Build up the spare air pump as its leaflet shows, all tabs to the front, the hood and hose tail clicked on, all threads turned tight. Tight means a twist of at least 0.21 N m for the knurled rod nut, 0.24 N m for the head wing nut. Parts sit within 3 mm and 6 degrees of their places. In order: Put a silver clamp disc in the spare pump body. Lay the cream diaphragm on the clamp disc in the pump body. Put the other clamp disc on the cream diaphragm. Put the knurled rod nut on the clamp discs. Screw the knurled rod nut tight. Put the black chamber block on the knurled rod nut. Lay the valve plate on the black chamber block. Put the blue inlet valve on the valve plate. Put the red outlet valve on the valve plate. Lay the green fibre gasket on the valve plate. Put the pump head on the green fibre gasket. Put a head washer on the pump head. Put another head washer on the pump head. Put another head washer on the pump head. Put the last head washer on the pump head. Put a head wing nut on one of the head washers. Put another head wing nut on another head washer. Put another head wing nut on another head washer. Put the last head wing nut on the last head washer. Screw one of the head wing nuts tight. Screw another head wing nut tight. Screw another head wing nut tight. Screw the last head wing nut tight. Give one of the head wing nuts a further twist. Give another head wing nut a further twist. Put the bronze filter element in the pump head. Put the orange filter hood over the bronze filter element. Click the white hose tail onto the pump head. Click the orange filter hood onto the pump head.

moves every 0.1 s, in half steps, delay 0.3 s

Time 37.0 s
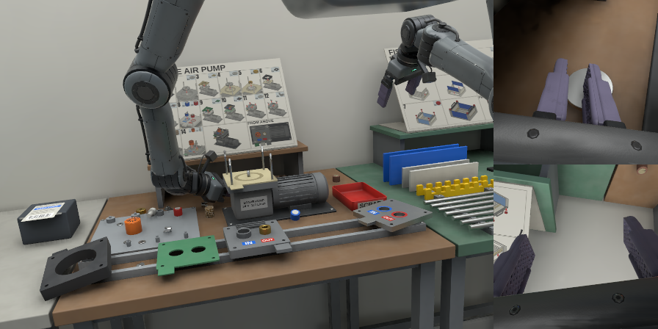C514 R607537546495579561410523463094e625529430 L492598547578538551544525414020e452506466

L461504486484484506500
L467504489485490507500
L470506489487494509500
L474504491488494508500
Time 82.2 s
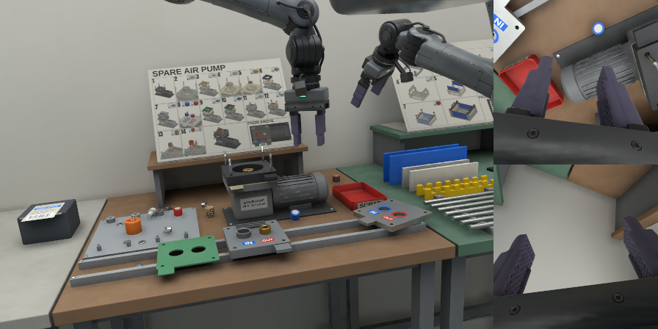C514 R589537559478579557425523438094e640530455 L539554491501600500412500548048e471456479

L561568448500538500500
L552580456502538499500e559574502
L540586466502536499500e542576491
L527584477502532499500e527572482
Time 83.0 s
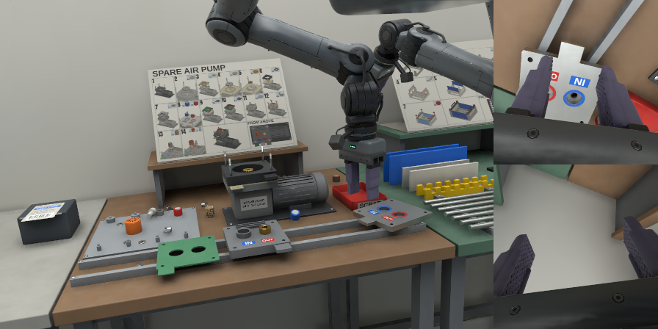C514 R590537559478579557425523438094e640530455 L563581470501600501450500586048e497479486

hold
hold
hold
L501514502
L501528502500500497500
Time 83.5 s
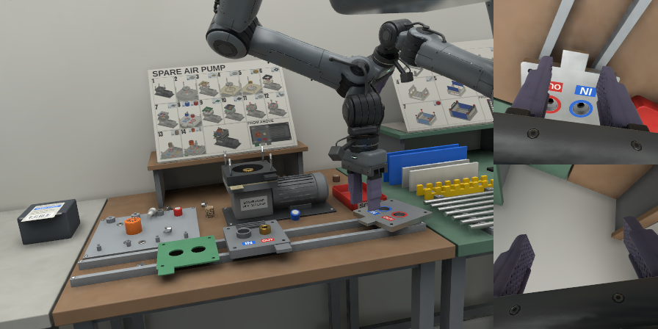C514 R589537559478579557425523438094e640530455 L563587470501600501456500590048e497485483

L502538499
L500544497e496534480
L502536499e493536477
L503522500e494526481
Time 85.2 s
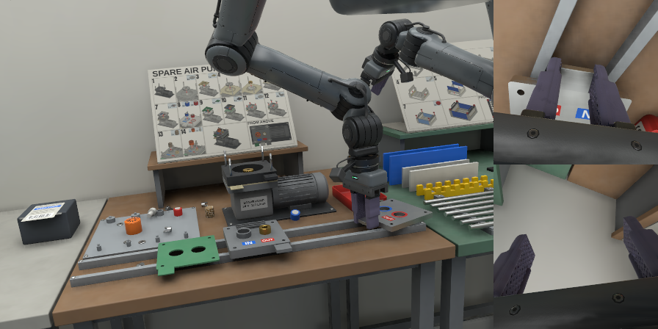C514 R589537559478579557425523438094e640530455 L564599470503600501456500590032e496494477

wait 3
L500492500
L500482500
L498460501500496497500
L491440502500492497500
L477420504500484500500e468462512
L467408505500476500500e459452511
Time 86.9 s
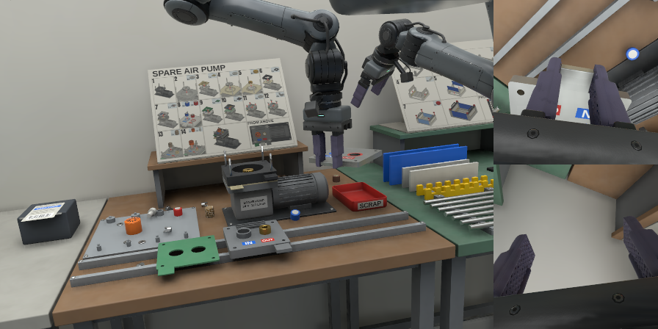C514 R590537560478579557425523438094e640530455 L545563473501600501424500565032e477466481

L409472541500452500500
L409482544501450502500
L416490546503450500500
L426498542503450500500e468486456
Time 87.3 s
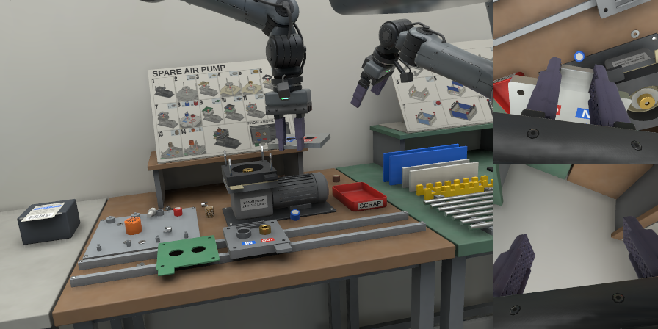C514 R589537559478579557425523438094e640530455 L522553481501600500405501532032e458455469

L445506534503460500500
L465512524504470502500
L483512514504484502500
L494510505503494500500
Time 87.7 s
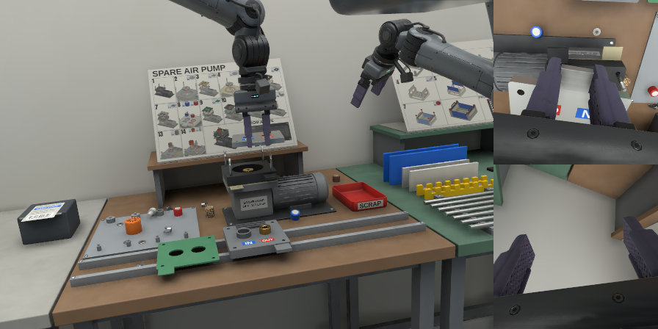C514 R589537559478579557425523438094e640530455 L505552490500600499400500494032e449451457

L497504503
hold
hold
L501498502504500502500
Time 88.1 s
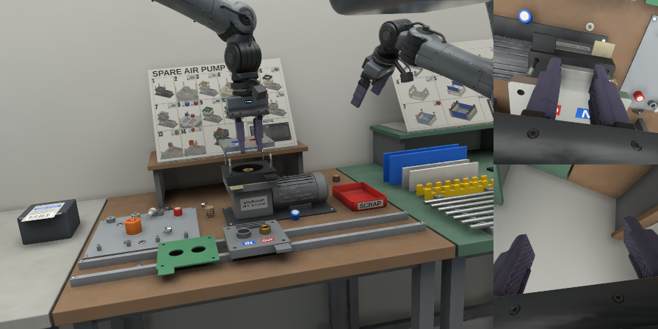C514 R590537559478579557425523438094e640530455 L501555493500600500401500483032e448453455

hold
hold
L498496501
hold
hold
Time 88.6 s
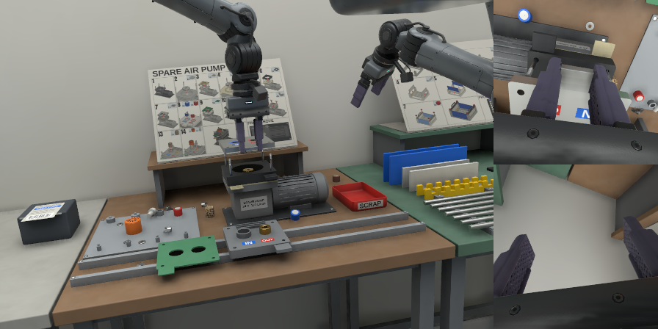C514 R590537559478579557425523438094e640530455 L501555493500600500401500483032e448453455

L497496503
hold
L500496503
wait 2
L500500500
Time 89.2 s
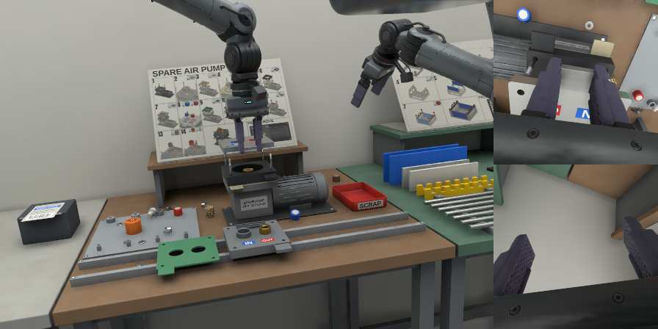C514 R589537559478579557425523438094e640530455 L501555493500600500401500483032e448453455

L500504500
L500508500
L501510502504500502500
L501510502
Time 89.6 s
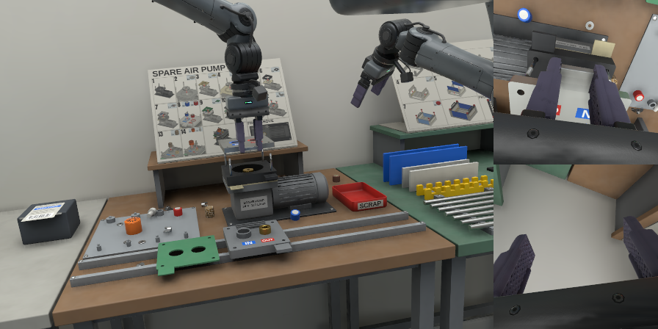C514 R589537559478579557425523438094e640530455 L501555493500600500401500483032e448453455

L502512499
L500514500503502500500
L500516500
L500524503
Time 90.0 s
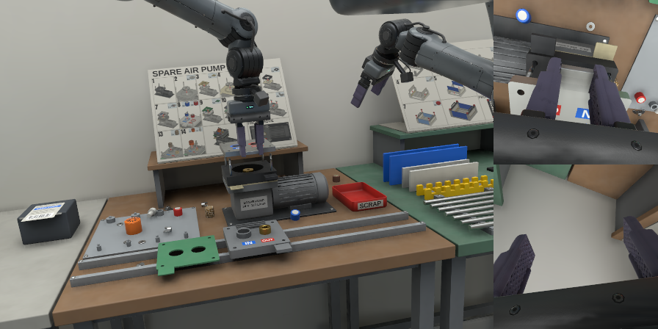C514 R590537559478579557425523438094e640530455 L502558493499600501401499483032e448455456

L501532502
L500536500503500500500
L498532501e504514502
L498522501
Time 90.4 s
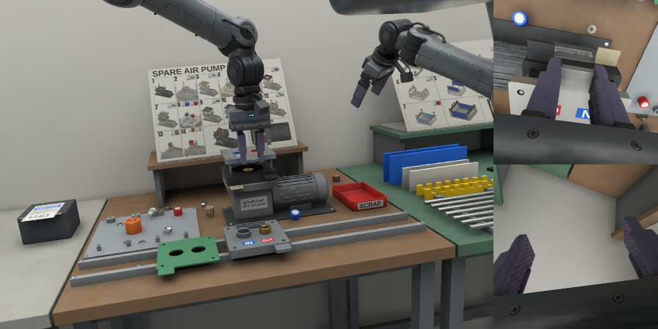C514 R589537559478579557425523438094e640530455 L502563493499600501401499483032e449458456

L500510503
hold
hold
hold
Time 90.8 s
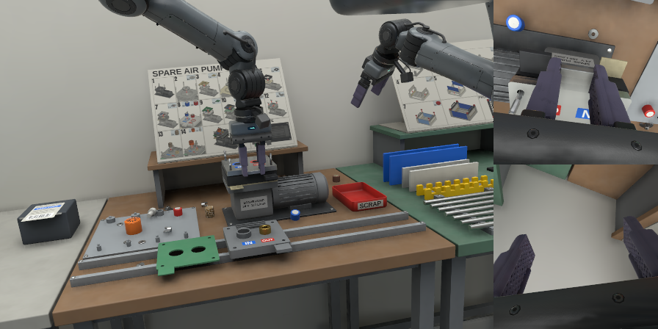C514 R590537559478579557425523438094e640530455 L502570493499600501401500484032e450462457

L498500501500500500510
hold
L500500500
hold
hold
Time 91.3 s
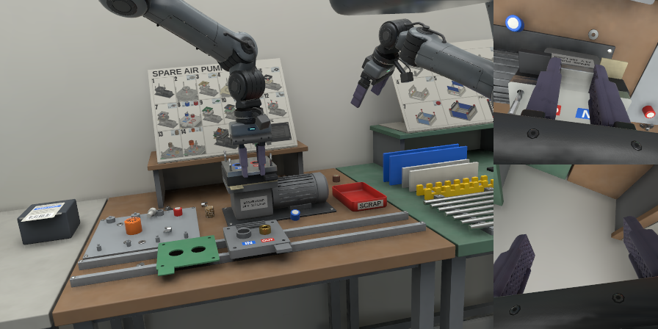C514 R589537559478579557425523438094e640530455 L502570493499600501401499484032e450462457

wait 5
L502500499
hold
hold
hold
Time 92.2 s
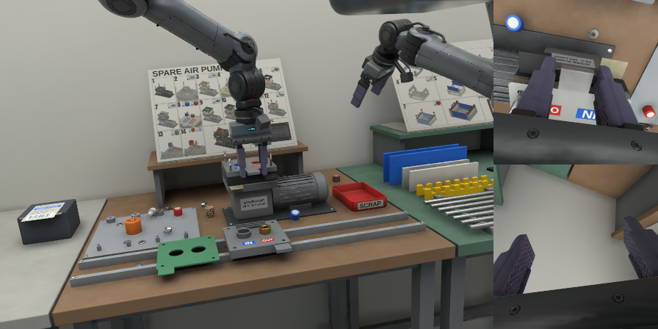C514 R589537559478579557425523438094e640530455 L502570493499600502401499484042e450462457

L502492499
L505482493503500500500
L518474474508498501500
L535476457511498501500
L558494451518500500500
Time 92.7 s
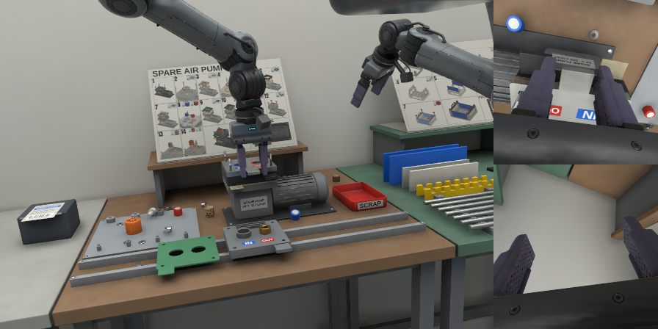C514 R589537559478579557425523438094e640530455 L502570493499600502401500484042e450462457

L574518458525498502500e515542511
L577546482527498501500e532574512
L570568514526498499500e535594501
L550582537521498500500e532594486
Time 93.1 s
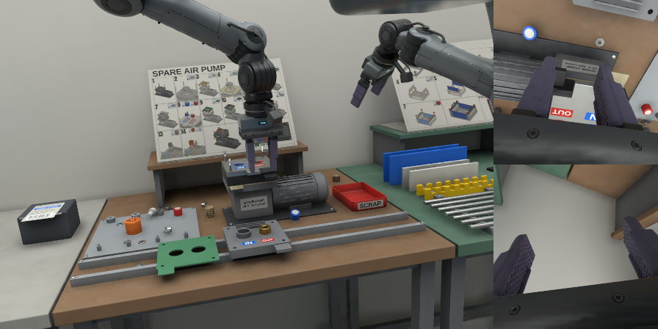C514 R589537560478579557425523438094e640530455 L509566485499599511401501483042e448463454

L532584546517500501500e527576482
L517566541511500501500
L506544529508500501500
L501522517
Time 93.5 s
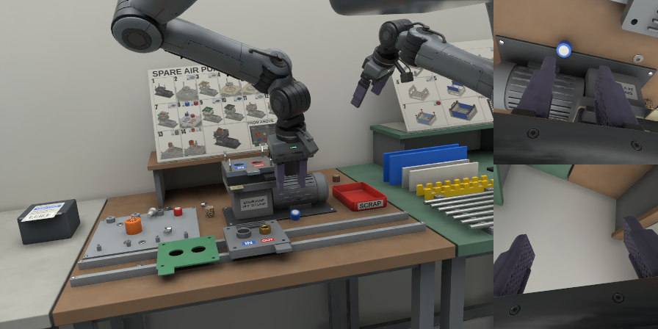C514 R590537559478579557425523438094e640530455 L523577485498596528402503481042e456481455

hold
hold
hold
L497514505
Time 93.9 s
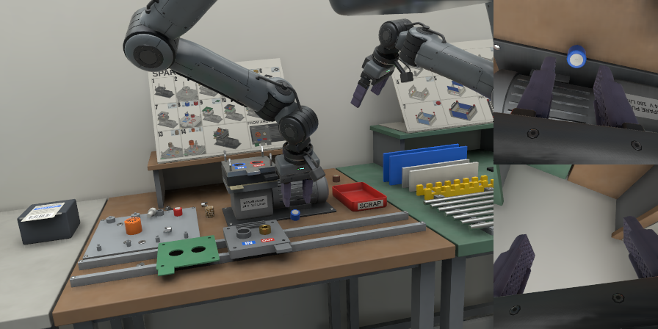C514 R589537559478579557425523438094e640530455 L527590493497594535402504481042e459488455

L496530514501498502500
L496540517
L499542517500498503500e522514513
L498530513
